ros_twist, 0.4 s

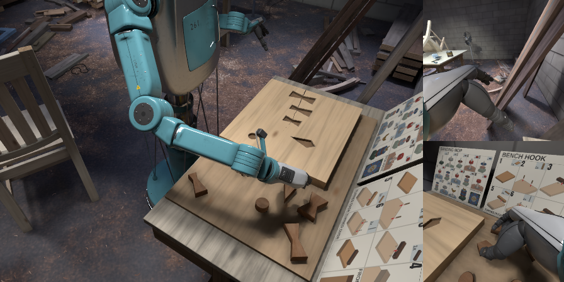R 575 -278 85, -2 57 -82, 100 4 0, 33, tips 15 14 125, 15 80 125, 6 44 75. L 237 366 144, 55 32 -77, 37 -92 -12, 96, tips 15 12 123, 21 -106 124, 4 -106 125. Base. Camera 633 -878 793, -34 62 -70, 88 47 -1

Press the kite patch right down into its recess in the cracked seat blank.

right_twist: {linear: {x: 0.000, y: -0.001, z: -0.015}, angular: {x: 0.00, y: 0.00, z: 0.00}}
right_gripper: {position: 0.033}
right_thumb: {thumb_x: 0.000, thumb_y: 0.000, thumb_z: 0.000}
right_index: {index_x: 0.000, index_y: 0.000, index_z: 0.000}
right_middle: {middle_x: 0.000, middle_y: 0.000, middle_z: 0.000}
left_twist: {linear: {x: 0.000, y: 0.000, z: 0.000}, angular: {x: 0.00, y: 0.00, z: 0.00}}
left_gripper: {position: 0.096}
left_thumb: {thumb_x: 0.000, thumb_y: 0.000, thumb_z: 0.000}
left_index: {index_x: 0.000, index_y: 0.000, index_z: 0.000}
left_middle: {middle_x: 0.000, middle_y: 0.000, middle_z: 0.000}
cmd_vel: {linear: {x: 0.000, y: 0.000}, angular: {z: 0.000}}
